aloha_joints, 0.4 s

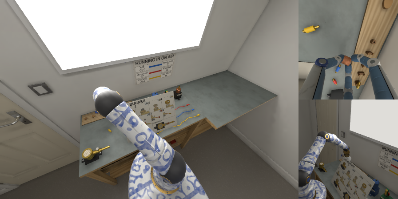R joints -35 48 -23 85 21 41 25, 605 192 73, 18 2 -98, 93 -33 16, 18, tips 0 -18 147, 15 8 146, -14 8 147. Torso joints 583. Base. Camera 14 118 760, 64 -29 -71, -42 -91 0
[-0.618, 0.830, -0.397, 1.491, 0.375, 0.714, 0.435, 0.13, 0.000, -0.018, 0.147, 0.015, 0.008, 0.146, -0.014, 0.008, 0.147, 0.583, 0.000, 0.000, 0.000]

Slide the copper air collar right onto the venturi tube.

[-0.636, 0.746, -0.279, 1.597, 0.228, 0.713, 0.086, 0.02, 0.000, -0.016, 0.146, 0.012, 0.007, 0.145, -0.012, 0.007, 0.146, 0.583, 0.000, 0.000, 0.000]
